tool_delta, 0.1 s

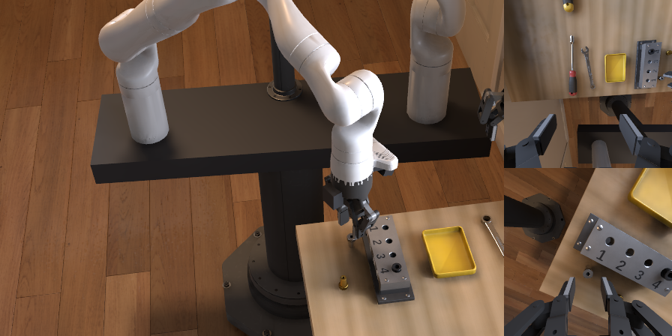R 93 1218 1048, 0 100 0, 55 0 -83, 38. L 385 1025 1070, 0 100 0, -100 0 -2, 85. Camera 1291, -6 71 70, 100 8 0

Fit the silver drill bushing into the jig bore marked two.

R500499518500500500500
